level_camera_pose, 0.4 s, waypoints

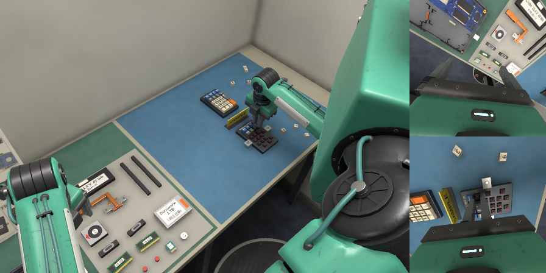R 251 888 843, 7 100 6, 69 0 -73, 14. L -251 686 296, 0 100 0, 39 0 92, 110. Base. Camera 943, 4 76 65, 100 -6 0
R563722461507600506569500427014 L437672324500600500539500592110 B500500500

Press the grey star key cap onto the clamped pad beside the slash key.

R563724461506600506569500428000
